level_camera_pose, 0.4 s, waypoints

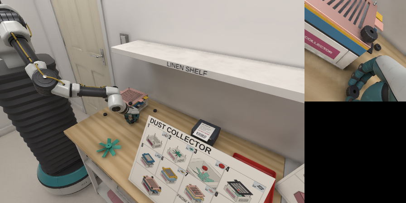R -136 630 730, -1 100 0, 65 0 76, 17, tips 15 32 123, 24 64 124, 6 64 124, -10 43 56, -22 42 51. Base. Camera 647, -1 55 83, 100 1 0
R466657433499600500565500576017t500500500i500500500m500500500r500500500l500500500 B500500500

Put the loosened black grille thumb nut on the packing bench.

R466657433499600500565501576022t500498500i500503500m501503500r500499500l501499501
